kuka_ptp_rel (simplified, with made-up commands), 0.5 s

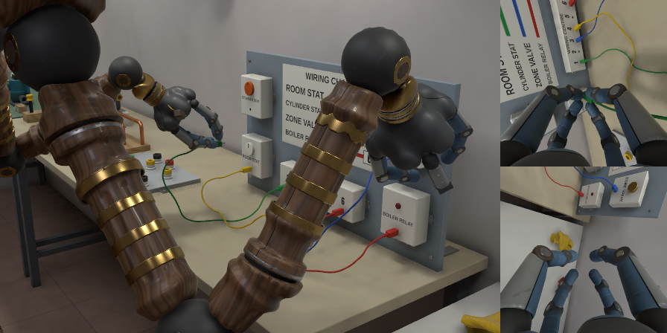R joints 84 35 -38 129 67 -104 31, 564 -525 346, 72 23 -66, 66 -53 53, 38, tips 0 -29 179, 29 0 179, 0 28 179, -29 0 179. L joints 84 38 -95 144 26 -82 71, 612 206 226, 73 -22 -64, -64 -55 -54, 15, tips 0 19 179, 15 0 177, 0 -15 177, -21 -3 179. Torso joints 409. Base. Camera -176 -1100 632, 54 78 -30, 82 -57 -1

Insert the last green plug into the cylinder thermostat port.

R: PTP_REL {A1 0.05, A2 -0.08, A3 -0.02, A4 0.02, A5 -0.02, A6 0.00, A7 -0.07}
R: GRIP(37.9)
L: PTP_REL {A1 -13.07, A2 2.97, A3 15.41, A4 -6.47, A5 -5.60, A6 -9.22, A7 11.16}
L: GRIP(11.4)
